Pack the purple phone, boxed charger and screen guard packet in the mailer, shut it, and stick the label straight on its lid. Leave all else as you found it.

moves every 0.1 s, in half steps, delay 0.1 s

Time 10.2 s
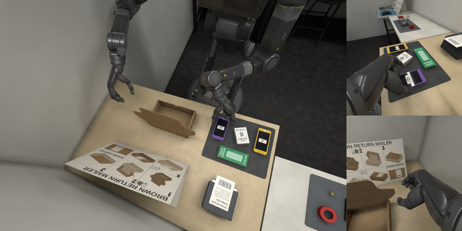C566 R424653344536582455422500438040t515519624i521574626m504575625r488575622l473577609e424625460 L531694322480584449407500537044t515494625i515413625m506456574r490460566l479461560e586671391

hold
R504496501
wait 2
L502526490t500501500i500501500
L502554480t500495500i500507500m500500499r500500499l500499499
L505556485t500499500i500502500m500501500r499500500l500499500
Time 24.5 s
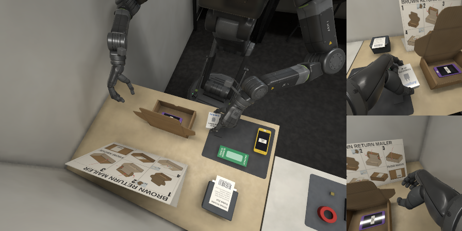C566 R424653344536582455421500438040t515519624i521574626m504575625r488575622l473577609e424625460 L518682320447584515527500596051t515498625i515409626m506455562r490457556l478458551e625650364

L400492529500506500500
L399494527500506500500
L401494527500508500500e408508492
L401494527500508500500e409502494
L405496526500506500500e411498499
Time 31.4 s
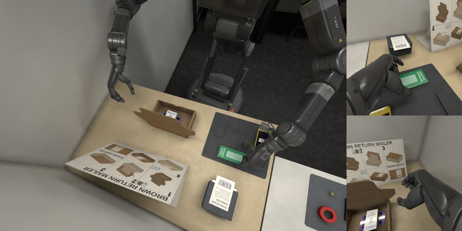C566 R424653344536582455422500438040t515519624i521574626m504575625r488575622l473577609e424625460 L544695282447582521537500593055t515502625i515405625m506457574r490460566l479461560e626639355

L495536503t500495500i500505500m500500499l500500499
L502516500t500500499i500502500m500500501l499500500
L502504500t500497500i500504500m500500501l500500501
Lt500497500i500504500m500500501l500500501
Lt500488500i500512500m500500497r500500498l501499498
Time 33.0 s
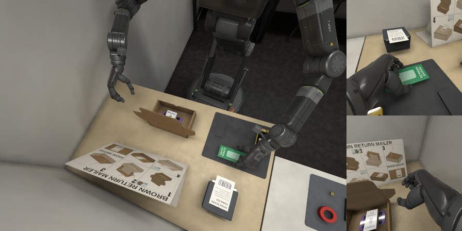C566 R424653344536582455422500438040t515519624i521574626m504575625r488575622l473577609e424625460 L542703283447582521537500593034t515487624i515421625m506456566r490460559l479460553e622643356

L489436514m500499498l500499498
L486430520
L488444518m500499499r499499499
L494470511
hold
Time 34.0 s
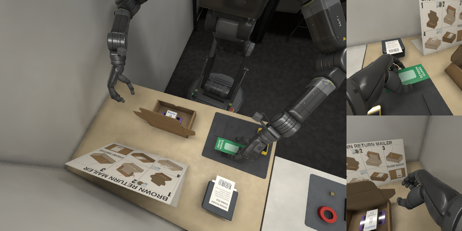C566 R424653344536582455422500438040t515519624i521574626m504575625r488575622l473577609e424625460 L535686293447582521537500593034t515488624i515421625m506455563r490458556l478459551e630637356

L451482594
L446484587e495520513
L440486584
L433488572
L424488562
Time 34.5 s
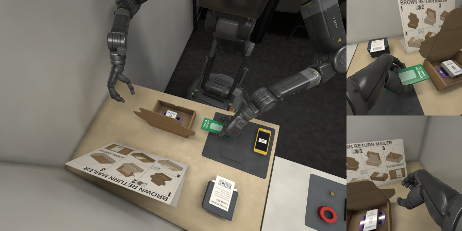C566 R424653344536582455422500438040t515519624i521574626m504575625r488575622l473577609e424625460 L522683313447582521537500593034t515488624i515421625m506455563r490458556l478459551e630642359

L415490550
L408492541
L403492536
L402494533
L400494531e404516499
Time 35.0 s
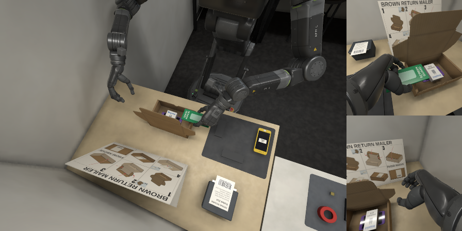C566 R424653344536582455422500438040t515519624i521574626m504575625r488575622l473577609e424625460 L499681325447582521537500593034t515488624i515421625m506455563r490458556l478459551e612652360

L402496530e406510500
L407498528
L413506528
L428524522
L444544515
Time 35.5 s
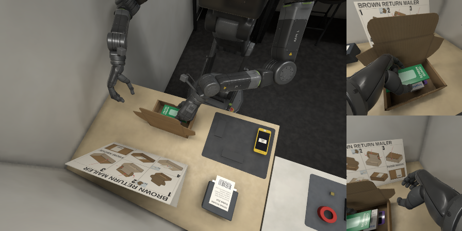C566 R424653344536582455422500438040t515519624i521574626m504575625r488575622l473577609e424625460 L472683332447582522537500593034t515488624i515421625m506455563r490458556l478459551e584655363

L462560509
L475560505
L489550502
L500534500
L504516501
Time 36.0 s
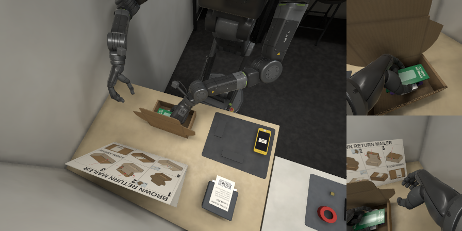C566 R424653344536582455421500438040t515519624i521574626m504575625r488575622l473577609e424625460 L466696333447582521537500593034t515488624i515421625m506455563r490458556l478459551e577657368

hold
hold
L502498500
hold
hold
L504498499
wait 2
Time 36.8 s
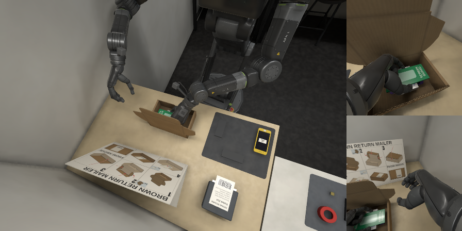C566 R424653344536582455422500438040t515519624i521574626m504575625r488575622l473577609e424625460 L466697333447582521537500593034t515488624i515421625m506455563r490458556l478459551e578658368

hold
Lt500489499i501511499
Lt500499500i500500501
Lt500501500i500499500
Lt500502500i500499500
Lt500502500i500499500
Lt500502500i500498500
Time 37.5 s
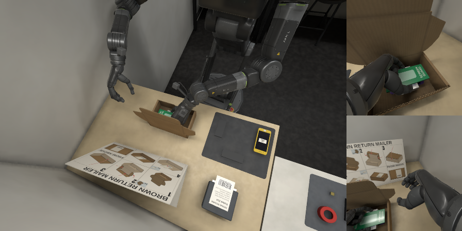C566 R424653344536582455422500438040t515519624i521574626m504575625r488575622l473577609e424625460 L466697333447582521537500593038t516490624i515418626m506455563r490458556l478459551e578658368

Lt500506500i500494500m500501504r500500503l500500502
Li500493499m500502507r500501504l500501503
Lt500503500i500496500m500502507r500502507l501502506
Lt500499500m500500506
L506478499i500501500m500499504r500500504l500500503e504492489
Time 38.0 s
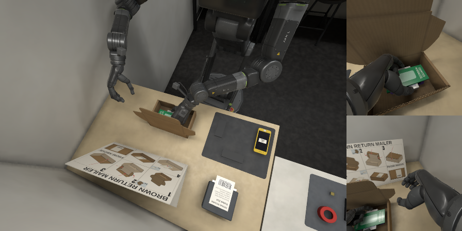C566 R424653344536582455422500438040t515519624i521574626m504575625r488575622l473577609e424625460 L466697333447582521537500593046t516495624i515412625m506457569r490459561l478460555e578658368

L513446496m500499503r500500502l500500502e514486478
L530424494500498500500r500500502l500500502e527488475
L551424492500492500500r500500502e543494480
L567430493500488500500
L577434491500486500500
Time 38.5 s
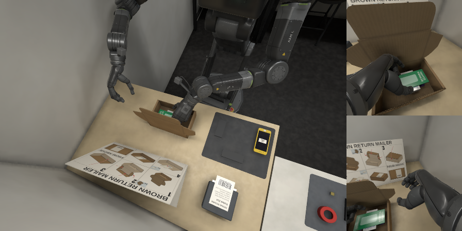C566 R424653344536582455422500438040t515519624i521574626m504575625r488575622l473577609e424625460 L471685332446582520535500594044t515494624i515413625m506456574r490460565l478461559e583656364

L581436492500486500500
L581438492500486500500
L564450494502488500500
L533474496
hold
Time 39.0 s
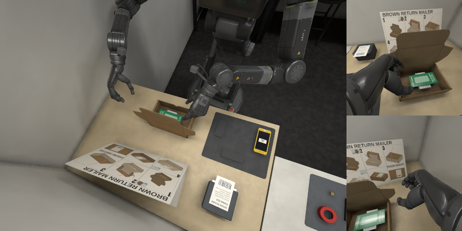C566 R424653344536582455422500438040t515519624i521574626m504575625r488575622l473577609e424625460 L491669330444582513523500597044t515494624i515413625m506456574r490460566l478461559e598655362

hold
hold
hold
Lt500502500i501497500m500500504r500500501
Lt499508501i502491501m499495523r500502512l501502506
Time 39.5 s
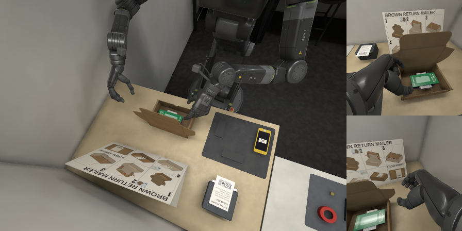C566 R424653344536582455422500438040t515519624i521574626m504575625r488575622l473577609e424625460 L491669329444582513523500597044t515494624i515413625m506456574r490460566l478461559e598655362

Lt500514500i504489501m498472544r499492537l501500526
Lt500515499i505490500m498449543r497458553l497476545
Lt500510498i504491498m499450525r498436539l492441537
Lm500466506r499452516l493439514
Lm500483500r500477500l496462496
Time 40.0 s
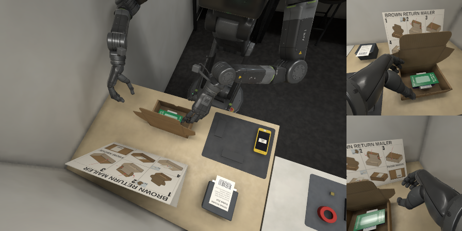C566 R424653344536582455422500438040t515519624i521574626m504575625r488575622l473577609e424625460 L491669329444582513523500597095t515511623i521397625m504405626r487411624l473420610e598655362

Lr500488498l500486494
R506502501 L502492500498500500500t500498501i500503501m500503500r500499499l501506503
R518522504500502502500 L494460501489502494500t500492501i500509501m500511500r500508499
R531546508500504502500 L484426501482504490500t500489501i500511501m500511500r500511500l500510504e462470468
R539558510500504502500 L478408500476504487500t500487501i500512500m500511500r500511500l500511502e451460460
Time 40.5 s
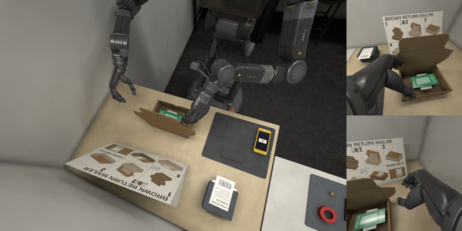C566 R427658345534582454421499439040t515519624i521574626m504575625r488575622l473577609e425628461 L489661329447584508524506597087t515506624i521404626m504404625r487405622l473407608e594652359

R539560510500504502500 L478410498474504487500i500511500m500512500r500512500l500510501e449456461
R539560510500504502500 L473414493476504487500i500511500m500512500r500511500l500512500
R539560510500504502500 L467426483476506485500t500497499i500511500m500512500r500512500l500506500
R541560510500504502500 L457440469476506485500t500492499i500511500m500510500r500505500l500505500
R539560510500504502500 L449456457476504487500t500491500i500505500m500505500r500505500
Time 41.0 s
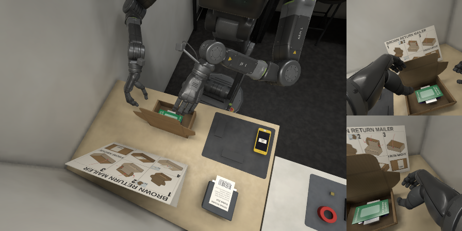C566 R435673347532582453419498442040t515519624i521574626m504575625r488575622l473577609e429635463 L482643326457590493529521593059t515495625i521420626m504421626r488421622l472421609e583643351

R539560510500504502500 L443466448474504487500t500490500i500504500m500503500r500503500
R535556509500504502500 L445474448476504489500t500500499
R524542505 L464484464485504493500t500494499i500506499m500504499
R514530503 Lt500498500i500501500m500501500
R506524499 Lt500495500i500499500
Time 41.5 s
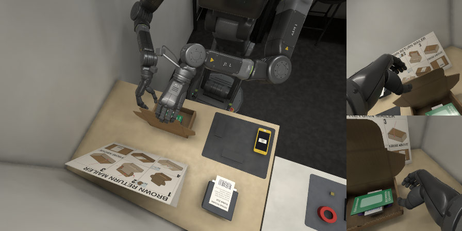C566 R443687349530583452417497444040t515519624i521574626m504575625r488575622l473577609e435644464 L470637314466591478535534587042t515485624i521428625m504427625r488425622l472423609e570632348

R507522497e504504493 Lt500491499i500502499m500501499
R505512497e501500494 Lt500498500i500499500m500499500
R502506500
hold
Rt498500501 Lt500501500
Rt497500501
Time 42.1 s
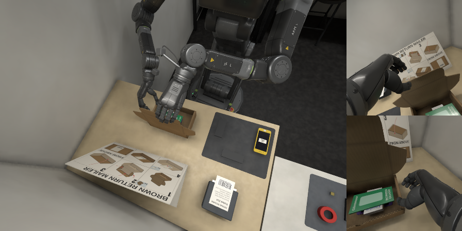C566 R443690348530582452417497444040t517519624i521574626m504575625r488575622l473577609e436646463 L470637314465591478535534587040t515481624i521426625m504426625r488425622l472423609e570632348

L502510500t500495500i500505500m500505500r500506500l500506500
Rt496500500 L502530500e508510502
L502546502i500505500m500505500r500506500l500506500e511516506
L504548503t500496500i500505500m500505500r500506500l500505500
Rt496501499 L504538503i500505500m500505500r500506500l500505500
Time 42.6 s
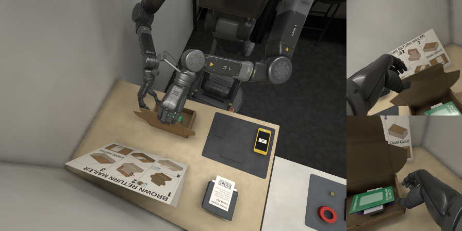C566 R444690348530582452417497444041t516519625i521574626m504575625r488575622l473577609e437646463 L470645314465591478535534587028t515476624i521432626m504432625r488433622l472431609e571635349

Rt496501499 Lt500496500i500505500m500505500r500506500l500505500
Rt495501499 L502502500t500496500i500505500m500505500r500506500l500505500
Lt500496500i500505500m500505500r500506500l500505500
R500498502 L502498500t500496500i500506500m500505500r500506500l500505500
Lt500496500i500506500m500505500r500506499l500505500
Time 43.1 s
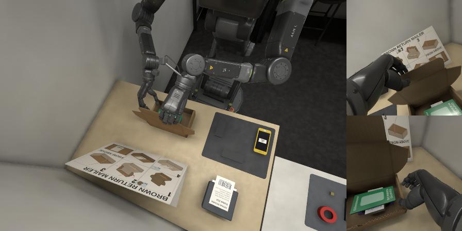C566 R443691348530582452417497444040t514519624i521574626m504575625r488575622l473577609e437646463 L470648314465591478535534587014t515470624i521440626m504440625r488442622l472439609e572637350

Rt498501500 L504498503496500501500t500496500i500506500m500505500r500506499l500505500
L505500505491500504500t500495500i500506500m500506500r500505500l501505500
Rt499501500 L506504509482500509500t500495500i500505500m500506500l501505500
L507506514471500511500t500495500
L509508518467500514500t500499500i500504499m500501500r500502500l500503500
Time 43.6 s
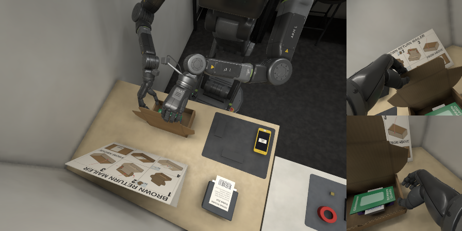C566 R443691348530583452417497444040t514519624i521574626m504575625r488575622l473577609e437646463 L471648315462587470533543584002t516464625i521446627m504448626r487449622l473446609e574639351

Rt499501500 L509510518464500515500t500489496i499510496m500502498r500504500l500503500e526532515
L509516518464500515500t502478491i498516493m501505497l500501500e525530517
L507522514465498513500t503472487i498518492m501506496l501502499
Rt499500500 L506528511469498512500i499516493r501506497
L506534511471500511500t502475489
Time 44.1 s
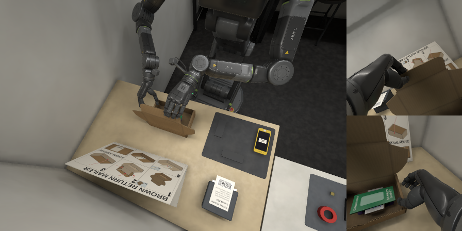C566 R443690348529583452417497444040t514520624i521574626m504575625r488575622l473577609e437646463 L472649319451567443525573564000t515461623i519448626m505449624r487451623l472447609e580648356

L506540509478500508500i500517492l502503499
Rt499500500 L507544507484498507500m500507497r502507496
Rt500500501 L505546507489498506500
L502542509491500504500i495514494r502508496l499500500
L502538509493500503500
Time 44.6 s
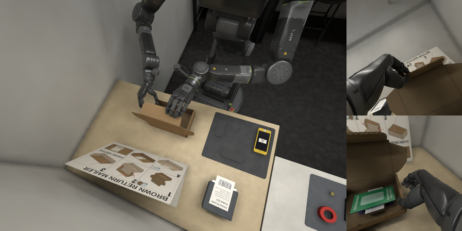C566 R444690348529583452417497444040t514519625i521574626m504575625r488575622l473577609e437646463 L473655321448554434521583552000t517463624i526452624m505450624r487450622l474449609e583652360

Rt500500499 L502538509495500503500t501473488i494510496m500504498r502507497
L501536506
Lt502472488i496513494m500507497r501507497
hold
hold
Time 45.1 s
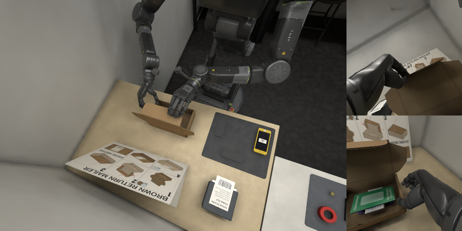C566 R443690349529582452417497444040t515519624i521574626m504575625r488575622l473577609e437646463 L474658323447549431519587546000t514463624i520450625m504447625r486447623l473448609e583655362

hold
L501512494513500496500t502486495i500508497m501504498r501504498
L500500492520500494500t501500500i499500500m500501500r501500500e500490488
L498488489522500494500t500501500i500499500m500499500r500499500l500499500
L498478491520500494500t500501500i499498500m500498500r500498500l500498500
L502470500518500493500t500502500i500498500m500497500r500497500l500497500
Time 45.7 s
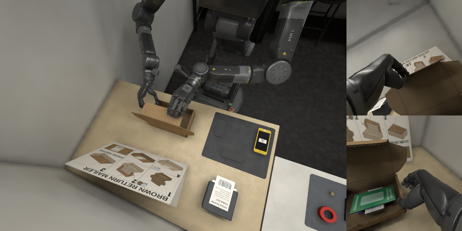C566 R443691348530583452417497444040t515519624i521574626m504575625r488575622l473577609e436646463 L473656322448557436522581554002t514465624i520448626m504446625r486446623l473448609e583653360

Rt501501500 L506464509515500495500t500503500i500498500m500497500r500497500l500496500
L512456523511500496500t500507500i500488499m500491500r500489499l498489500
R502494500 L518454532511500496500t500512500i500482500m500487500r501485499l500486500
R502484500 L527462526515498499500t501515500i500482500m500485500r501484499l499486501
R500468500 L538472512520496504500t501509500i501489500m500489500l500488500e518496491
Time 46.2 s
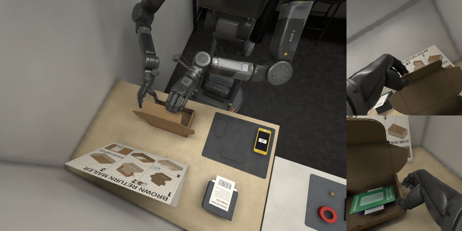C566 R443690348530583452417497444040t516519624i521574626m504575625r488575622l473577609e436645463 L476647327451566443525573564026t514475625i520433626m504434625r487432622l472434609e583651359

R492444500500496500500t499500500 L553488492527494507500l500491500e534498493
R478426500500490500500 L562498478533492511500e546500495
R459414500500482498500 L567506471536490513500e551502498
R446414495502476498500 L569506471536490513500
R443420478502472498500 L569506471536490513500
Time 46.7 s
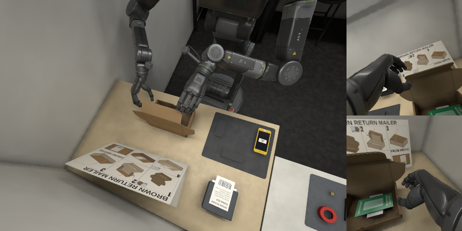C566 R439676348533582454421497439040t515519624i521574626m504575625r488575622l473577609e430637464 L488646324449574457516557580040t515481624i521425625m504426625r487425622l472423609e591651357

R450430455501472496500 L567504469536490511500
R459444431501474496500 L562508465536492511500
R469454418500476498500 L553514461537494509500e545486491
R485472442500484500500 L532526451538500505500
R496488477 L510534441536504503500
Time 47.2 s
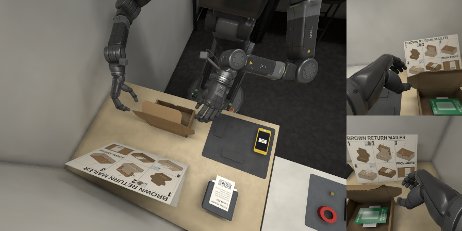C566 R426659333545582465439500421040t515519624i521574626m504575625r488575622l473577609e426624447 L504650315443580481505526596041t515481624i521425625m504425625r487425622l472423609e606649356

R502498500498498500500 L487542434535510499500
R501496504498500500500 L474544434533512498500
L480526457520508500500
R502498502 L493510484508502500500
hold
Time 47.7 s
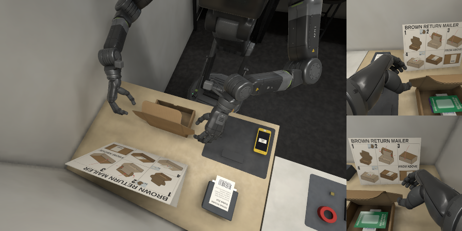C566 R425659332546582465440500420040t515519624i521574626m504575625r488575622l473577609e426624447 L500659302442581507512500599041t515481624i521425625m504425625r487425622l472423609e602645352

hold
hold
hold
hold
R500498500 L500500500
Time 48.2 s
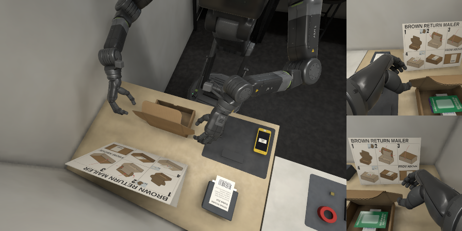C566 R426659332546582465440500420040t515519624i521574626m504575625r488575622l473577609e426624447 L501659302443582507511500599041t515481624i521425625m504425625r487425622l472423609e602645352

hold
R502498502 L502500502
hold
hold
hold
R515514497t500505500i500494500m500495500r500495500l500495500 L486512509t500494500i500505500m500505500r500506500l500505500
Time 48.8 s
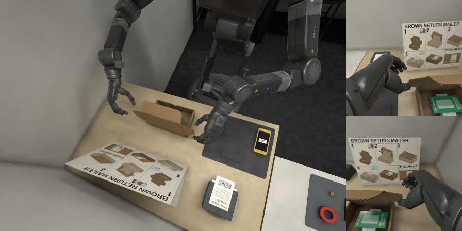C566 R426659332546582465440500420040t515519624i521574626m504575625r488575622l473577609e426624448 L500659302443582506512500599041t515481624i521425625m504425625r487425622l472423609e602645352

R528532491500498500500 L472528517
R535542489i500494500m500495500r500495500l500495500 L465538522t500494500i500505500m500505500r500506500l500505500
R531536490t500504500i500494500m500495500r500495500l500495500 L468534518500498500500t500495500i500505500m500505500r500506500l500505500
R522522494i500494500m500495500r500495500l500495500 L477524514t500496500i500505500m500505500r500506500l500505500
Rt500504500i500494500m500495500r500495500l500495500 L490510508t500496500i500505500m500505500r500506500l500505500
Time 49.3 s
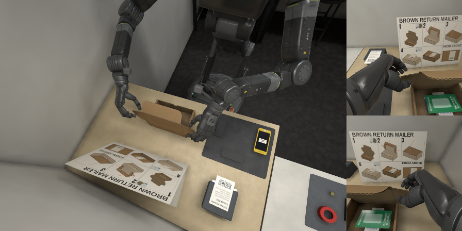C566 R432668330546582466441500420024t515526624i521564626m504566625r488567622l472568609e429628445 L493668306443582507511500599024t515473625i521434625m504434625r487435622l472431609e595649355

Rt500504500i500494500m500495500r500495500l500495500 Lt500495500i500505500m500505500r500506500l500505500
Rt500504500i500494500m500495500r500495500l500495500 L502498502i500505500m500505500r500506500l500505500
Rt500504500i500493500m500495500r500495500l500495500 Lt500495500i500506500m500505500r500506500l500505500
R502498500t500504500i500493500m500495500r500494500l500495500 Lt500495500i500506500m500505500r500507499l500505500
Rt500504500i500493499m500495500r500494500l500495500 Lt499495500i500506500m500505500r501501499l500505500
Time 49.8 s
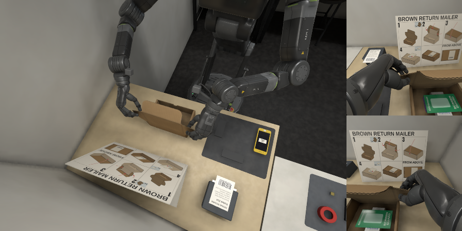C566 R432668330546582466441500420011t515531624i521556626m504559626r488560622l472561609e429628445 L492668306443582506511500599011t516467625i521441626m504441625r487443622l472438609e595649355

R504500503t500505500m500495500r500494500l500495500 L502500502t499500500i500506500m500505500l500506500
R505500505500510500500t500505500m500494500r500500499l500495500 L503500505500492500500i500506500m500505500l500506500
R507500507500520500500t500505500m500495500l500496500 L503502507500482500500t500497499i500502499m500501500l500506500e491506506
R506500509500528500500t501509497i500495498m500498498r500497499l501494500 L502500509500474500500t501486496i499506497m500502498l500505500
R508500510500534500500t502519492i499490496m500496496r500497499 L504500511500468500500t503476491i499510494m501505497r500502499
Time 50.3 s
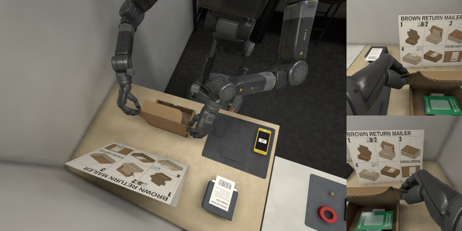C566 R432668331543582462433500425001t515536625i521550625m504553626r487558622l472554609e429629447 L493668307442582502503500600002t515465625i521450626m504446625r488442621l472447609e594650356

R508500510502536500500t504527487i498486493m501493495r501495498 L504498513500464500500t504471487i499511494m501507496r500504498
R508500510502536500500t503525488i498487494r501494498e510516500 L502498513500464500500i499512493r500505498
R511498508500536500500t503525489i496486494m500492496r501495498l500499500e511516496 L502498513500464500500t504474489m500508496l500501500
R513498509500536500500 L501498515500464500500
R514500511500536500500t504525489 L499498516500464500500i498513494
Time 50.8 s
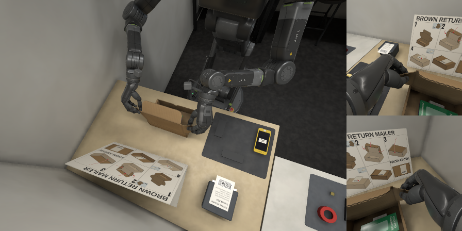C566 R434668332529582451414500449000t515538624i523548625m504553625r488557622l473549609e431633448 L493669309445582484472500596000t515461624i521450625m504446625r487442621l472450609e586654361

R518498512500536500500 L498498518500464500500
R520498510500534500500 L496498518500464500500
R521498508500532500500 L496498520500466500500
R526498505500528500500 L492498519500470500500i502515493
R528498503500520500500i495486493 L488498520500476502500
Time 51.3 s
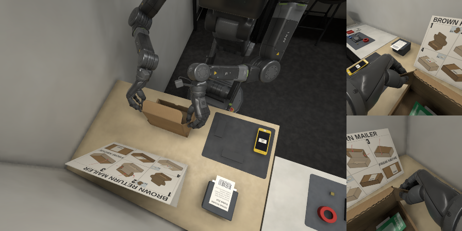C566 R437668335511582443402500480000t515538624i525548625m503553625r488556621l473549609e438640444 L492668313453582467442500582000t514460624i518449625m504446625r487444621l472450609e573656368

R531498500500510500500 L484498519500486502500
R531498496i496483492 L480498516i500518491
R530500494502500498500 L479498514t503478490e480490500
R531500490 L475498513e482490498
R533502488498496500500 L475498511t501478490i500520491m501505498r500500501
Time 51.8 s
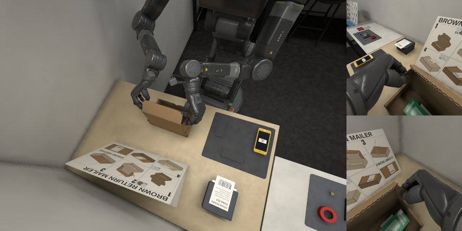C566 R441668335507582443401499487000t516540623i521554627m503551624r488552620l473549609e441642441 L489668316456582462436501577000t517459624i519445626m504449624r488447620l472450609e567655369

R535504491496496499500t502522490i498480491m501496498 L477500514500504502500i500519492m500503499
R532508502489494502500 L486504522493504505500
R533510511485494505500t499522490i497477490m501500500e501516527 L490506531484506509500t495479490i496521492r500501500
R535512517480492506500t498523489i495477491m500497499e499520535 L491508537480508510500t495476488i491520492m500503498
R535516519478492506500e503522537 L495510538478508510500
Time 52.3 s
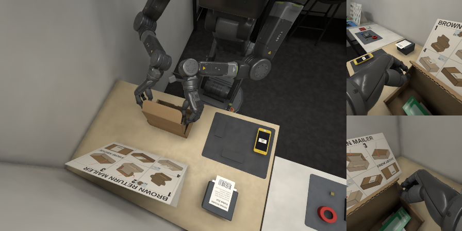C566 R443669336503577436401494488000t521541623i524557628m504549623r488552620l473549609e441644443 L488670319455577456435505575000t521458623i522441627m504450624r488447621l472450609e567656371

R531520520478492506500 L499518535478508510500t499478489i500523491r500501500
R529520518478492506500 L500520531479508512500i503525490m501506497
R529522516478492508500 L500522531480508510500
R529524516478492508500 L500524531482506511500
R530526514480492508500 L498526528482506511500t498480490r500501500
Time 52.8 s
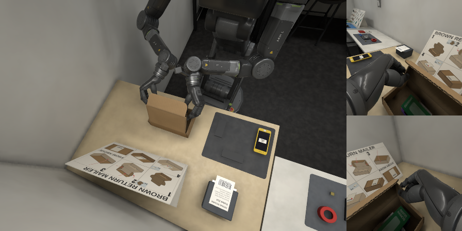C566 R446673342498563422402484490000t522541623i527557627m504549623r488552620l473549609e442650454 L490673325450563441435517574000t520456623i517440627m503448624r488448621l472450609e574662376

R528528512480494508500 L498528528482508511500
R526530511480494508500 L497530526480508510500
R527532509480492508500e516516522 L497532524480508508500
R523532509482492507500 L498534522482506509500
R519532508484492507500i492477490m501497498 L500534518484506507500
